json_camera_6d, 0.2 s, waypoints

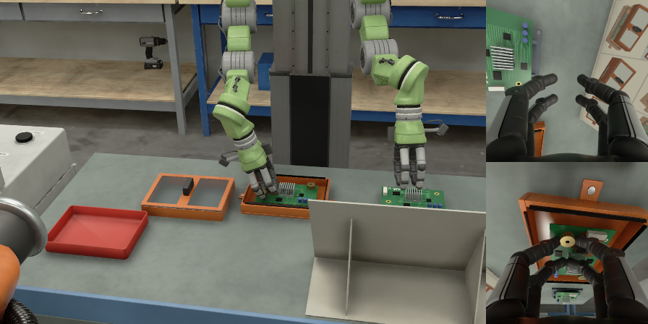R 69 74 1604, 39 81 44, 6 -50 86, 17, tips 18 -15 147, 18 18 147, -18 5 143, -18 -8 144. L 397 47 1435, 5 99 16, -6 16 -98, 28, tips 18 22 147, 18 -22 147, -18 -22 147, -18 22 147. Base. Camera 917, -5 -86 -50
{"right": {"position": [0.069, 0.074, 1.604], "rotation": [-0.918, 0.308, 0.249, 0.064, -0.504, 0.861], "gripper": 0.017, "thumb": [0.018, -0.015, 0.147], "index": [0.018, 0.018, 0.147], "middle": [-0.018, 0.005, 0.143], "ring": [-0.018, -0.008, 0.144]}, "left": {"position": [0.397, 0.047, 1.435], "rotation": [0.997, -0.040, -0.065, -0.058, 0.165, -0.985], "gripper": 0.028, "thumb": [0.018, 0.022, 0.147], "index": [0.018, -0.022, 0.147], "middle": [-0.018, -0.022, 0.147], "ring": [-0.018, 0.022, 0.147]}, "base": [0.000, 0.000, 0.000]}

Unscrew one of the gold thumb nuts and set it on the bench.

{"right": {"position": [0.068, 0.071, 1.609], "rotation": [-0.891, 0.455, -0.005, -0.248, -0.477, 0.843], "gripper": 0.002, "thumb": [0.018, -0.008, 0.144], "index": [0.018, 0.011, 0.145], "middle": [-0.018, 0.004, 0.142], "ring": [-0.018, -0.003, 0.142]}, "left": {"position": [0.397, 0.046, 1.436], "rotation": [0.997, -0.039, -0.065, -0.058, 0.165, -0.985], "gripper": 0.028, "thumb": [0.018, 0.022, 0.147], "index": [0.018, -0.021, 0.147], "middle": [-0.018, -0.023, 0.147], "ring": [-0.018, 0.023, 0.147]}, "base": [0.000, 0.000, 0.000]}
